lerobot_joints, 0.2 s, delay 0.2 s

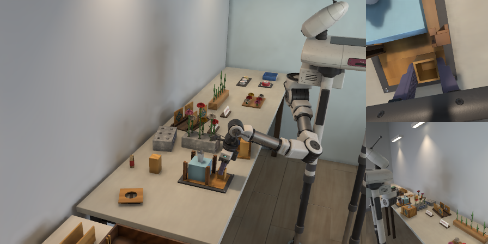R joints -114 65 72 102 108 99 18, 495 463 847, 21 0 -98, 0 -100 0, 33. Torso joints 609. Base. Camera 135 1923 1742, 33 -86 -40, -93 -36 2
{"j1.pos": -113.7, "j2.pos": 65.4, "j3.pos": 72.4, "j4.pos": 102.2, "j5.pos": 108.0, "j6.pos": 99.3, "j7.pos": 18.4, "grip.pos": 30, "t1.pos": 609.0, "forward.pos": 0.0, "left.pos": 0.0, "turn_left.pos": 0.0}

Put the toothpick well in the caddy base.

{"j1.pos": -113.8, "j2.pos": 65.3, "j3.pos": 72.5, "j4.pos": 102.2, "j5.pos": 108.1, "j6.pos": 99.2, "j7.pos": 18.5, "grip.pos": 43, "t1.pos": 608.9, "forward.pos": 0.2, "left.pos": 0.0, "turn_left.pos": 0.0}
